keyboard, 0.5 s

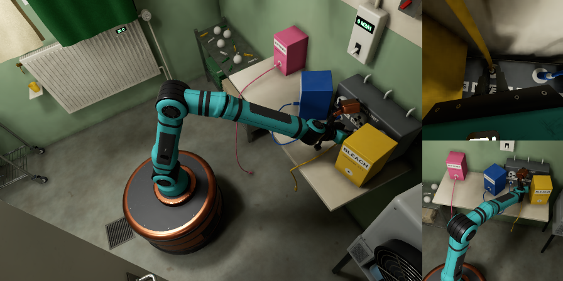R 415 1032 693, 84 50 21, -39 29 87, 14. Base. Camera 1888, -15 80 57, 98 19 0

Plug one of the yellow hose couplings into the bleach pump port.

> d1 z19
